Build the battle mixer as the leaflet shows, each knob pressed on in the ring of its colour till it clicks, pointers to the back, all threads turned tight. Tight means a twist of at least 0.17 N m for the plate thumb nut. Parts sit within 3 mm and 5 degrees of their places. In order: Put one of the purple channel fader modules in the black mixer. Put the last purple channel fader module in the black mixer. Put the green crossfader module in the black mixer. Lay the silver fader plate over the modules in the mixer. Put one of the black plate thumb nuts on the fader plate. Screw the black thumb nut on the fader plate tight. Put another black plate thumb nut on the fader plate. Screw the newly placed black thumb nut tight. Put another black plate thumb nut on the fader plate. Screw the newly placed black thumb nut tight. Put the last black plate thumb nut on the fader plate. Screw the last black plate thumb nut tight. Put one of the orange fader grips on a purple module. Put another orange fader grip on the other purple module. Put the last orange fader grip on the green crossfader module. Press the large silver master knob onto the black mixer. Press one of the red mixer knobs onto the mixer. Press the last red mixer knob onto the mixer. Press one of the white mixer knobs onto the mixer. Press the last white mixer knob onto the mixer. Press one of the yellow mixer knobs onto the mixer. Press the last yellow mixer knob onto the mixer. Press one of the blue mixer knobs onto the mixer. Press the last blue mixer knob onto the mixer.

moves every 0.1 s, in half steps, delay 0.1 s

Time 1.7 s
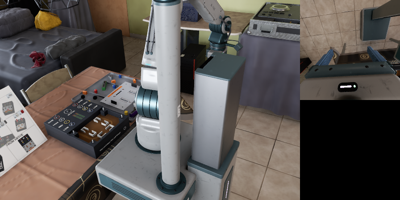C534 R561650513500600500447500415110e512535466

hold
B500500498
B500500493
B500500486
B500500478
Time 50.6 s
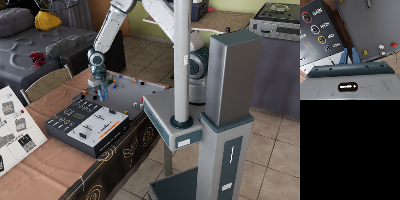C534 R428685531500600500580500561014e485557538

R441534606501544502500e470558536
R441542602501544502500
R444544594501540502500
R450544584501536502500
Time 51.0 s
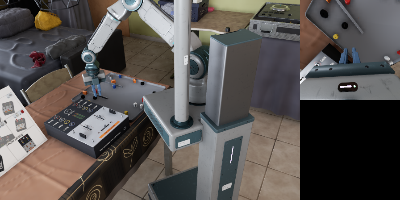C534 R415693554500600499595500531014e479570547

R462536566501528502500
R473524543503518501500
R486512522502510499500
R494504507
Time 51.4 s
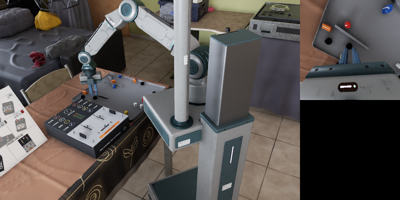C534 R408700567500600500599500513014e474583553

hold
hold
hold
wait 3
R498512501499500503519
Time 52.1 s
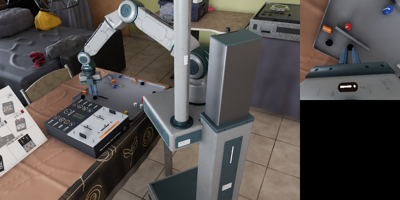C534 R408700567500600500599500512014e473584553

R498526501
R498532501
R500528500
R500516500
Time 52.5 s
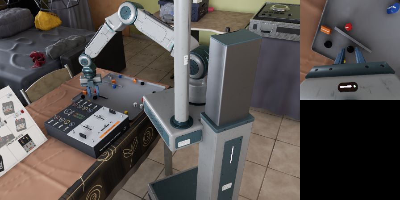C534 R407705567499600499599501512033e472587554

hold
hold
hold
R502500499500500500468
hold
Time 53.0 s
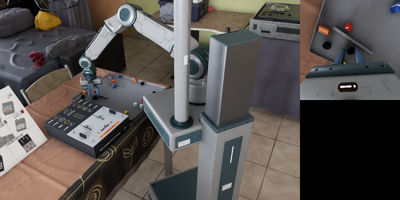C534 R407707567499600500599501512033e472589554

R500500500
hold
R500492500
R500480500
R505460491500490500500
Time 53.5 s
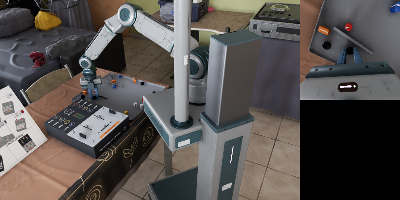C534 R407706567499600500599501512022e472587554

R514442472500476500500
R524434447500458500500
R536440420499436498500
R544450403499420498500
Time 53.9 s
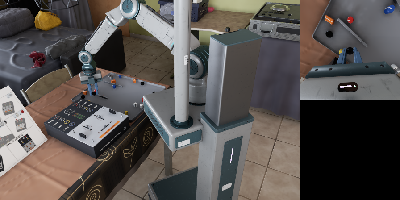C534 R410695561499600500595501530022e476578552

R549458394499412498500
R550466392499410498500
R549476390499408498500
R545482396499414498500
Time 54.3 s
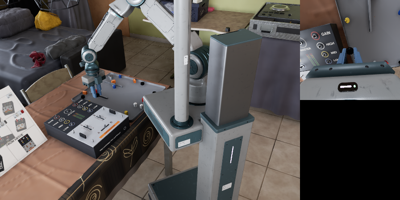C534 R420686539500600500558500581022e483565547

R542486408500424500500
R532492430500442500500e503482477
R520500456499464498500
R509504476499482498500
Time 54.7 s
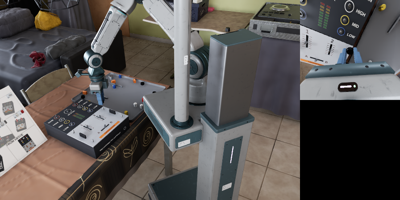C534 R429682519500600500505500600022e485559542

hold
hold
hold
hold
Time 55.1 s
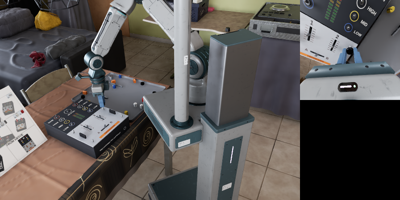C534 R430683516500600500497500600022e484559541

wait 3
R500508500
R501514502
R501516502
R502516499
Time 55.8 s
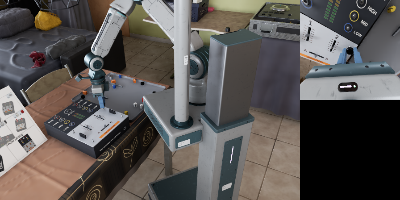C534 R430685516500600500497500600022e483560541

R501516497
R500514500
hold
hold
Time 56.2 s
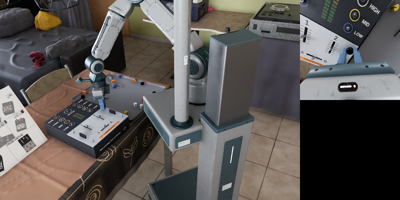C534 R430688516500600500497500600022e481562541

R500500500
hold
hold
R500502500
hold
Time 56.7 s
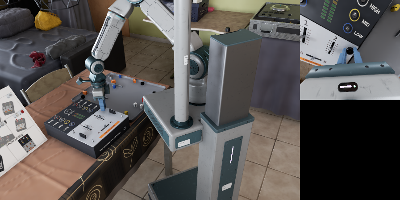C534 R430688516500600500497500600022e481562541

R500502500
hold
hold
R500504500
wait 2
R500504500500548500500
R500504500501596502500
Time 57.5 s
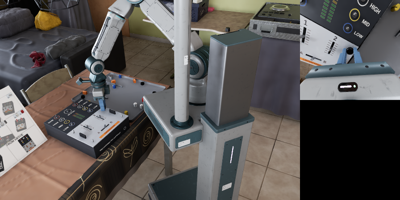C534 R430689516500600500501500600022e481563541

R500504500501612502500
R500504500500614500500
R500504500500616500500
R500504500501616502500
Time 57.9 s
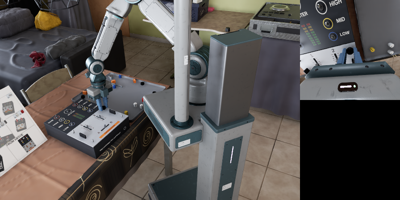C534 R430689516500600499575500566022e480559533

R500504500500614500500e488486449
R500504500500614500500
R500504500500616500500
R500504500500616500500
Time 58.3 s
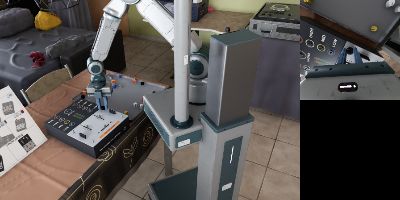C534 R430689516500600499599500485022e477556523

R500504500500616500500
R500504500500616500500
R500504500500614500500
R500504500500614500500
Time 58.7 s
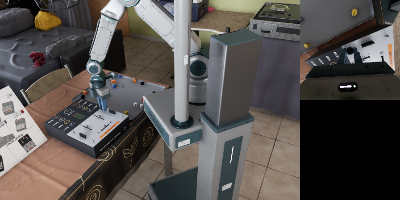C534 R430689516500600500544500410022e475555512

R500502500500616500500
R500502500500616500500
R500502500500614500500
R500502500498614501500e492506453
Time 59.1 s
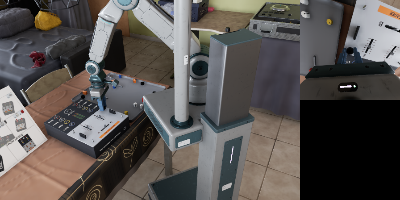C534 R430689516500600500470500405022e474555505

R500502500499614503500
R500502500500614500500
R500502500500614500500
R500502500500616500500
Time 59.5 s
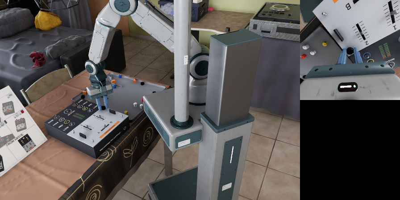C534 R430689516500600500408500461022e473556495

R500502500500616500500
R500502500500614500500
R500502500500614500500
R500502500500614500500
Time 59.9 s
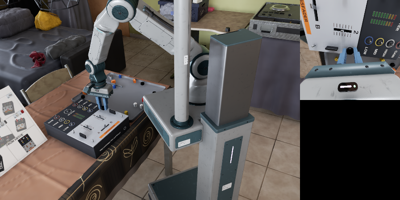C534 R430689516501600500411500545022e471559486

R500502500500614500500
R498502501500614500500e493526451
R498502501498614501500
R498502501501614502500
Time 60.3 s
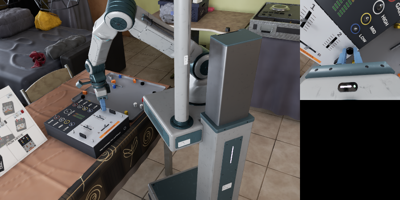C534 R430689516501600500476500597022e470563476

R498502501500614500500
R498502501500606500500e493528459
R498502501500566500500
R498502501501524502500
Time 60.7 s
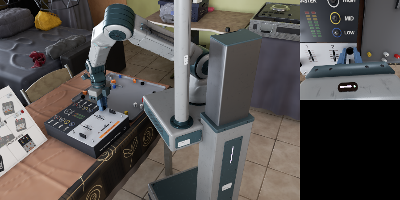C534 R430689516501600499553500585022e468569467

hold
hold
R498502501500498500514
hold
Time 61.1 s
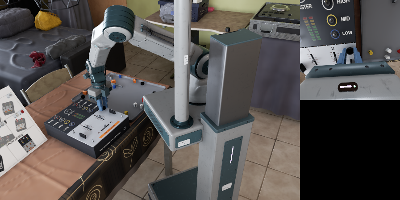C534 R430690516500600500557500582022e468569466

hold
hold
R502500499500492500500
R502504499500454500500
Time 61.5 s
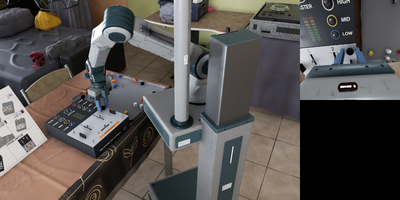C534 R430690516500600500556500583036e468570466

R502508499500414500500
R500506500500396500500
R500502500500390500500e505480535
R498500501501390502500
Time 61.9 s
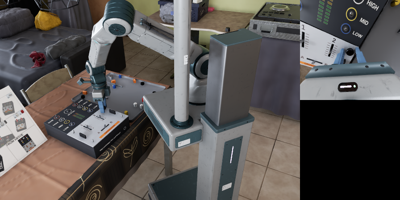C534 R430691516501600500495500600036e468566472

R500500500500392500500
R500500500500392500500
R500498500500392500500
R501498502500392500500
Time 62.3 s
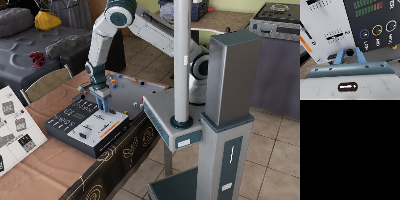C534 R430691516500600500423500564036e470562481

R501500502500390500500
R500500500500390500500
R500500500500392500500
R500500500500392500500e505492535
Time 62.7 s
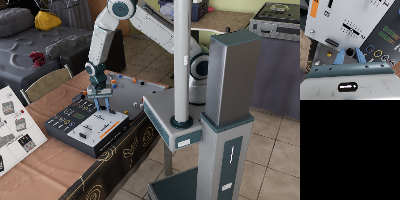C534 R430691516500600500403500476036e471558493

R500500500500392500500
R500500500500392500500
R501500502500392500500
R500500500502392499500
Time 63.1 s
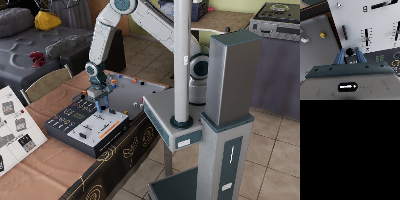C534 R430691516500600500444500417036e472556499

R502500499502392499500
R500500500500392500500
R500500500500392500500
R500500500500392500500
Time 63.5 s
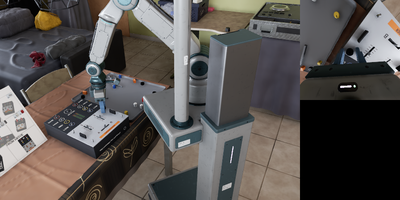C534 R430691516500600500523500403036e474556508

R502500499500392500500
R501500502500392500500
R500500500500392500500
R500500500500392500500e504504533
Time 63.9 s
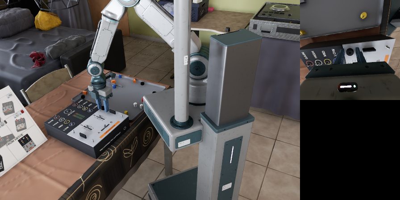C534 R430691516499600500592500460036e476556520

R502500499502392499500
R502500499502392499500
R501500502499392498500
R501500502499392498500
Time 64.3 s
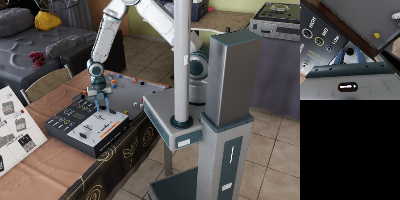C534 R430691516500600500595500531036e477557525

R500500500500392500500
R501500497500392500500
R502500499500400500500
R501500502500438500500
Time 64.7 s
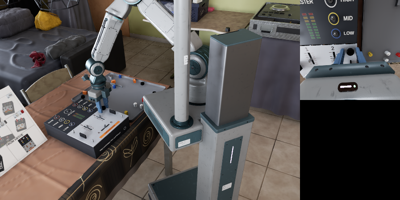C534 R430690516500600500542500591036e479561535

hold
hold
hold
R500500500500500500465
